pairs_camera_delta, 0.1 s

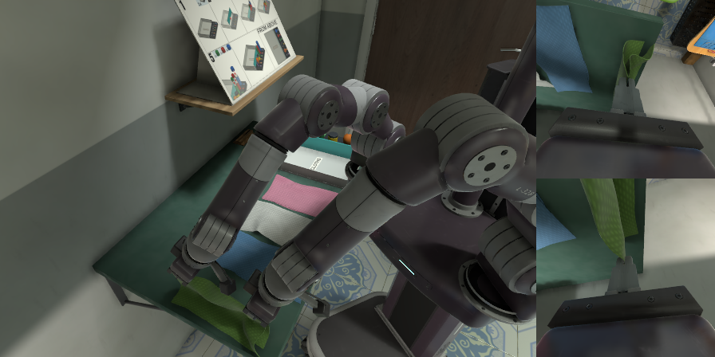R -193 210 706, -45 52 72, -46 56 -69, 2. L -28 265 637, -33 61 72, -47 56 -69, 2. Base. Camera 704, -1 -77 -64

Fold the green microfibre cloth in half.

R: position x=+5 y=+2 z=+15 rotation rx=-0.4 ry=+0.1 rz=-0.2 grip=-2 | L: position x=+6 y=+2 z=+14 rotation rx=+0.1 ry=+0.0 rz=+0.1 grip=-2 | base forward=+0 left=+0 turn_left=+0.0
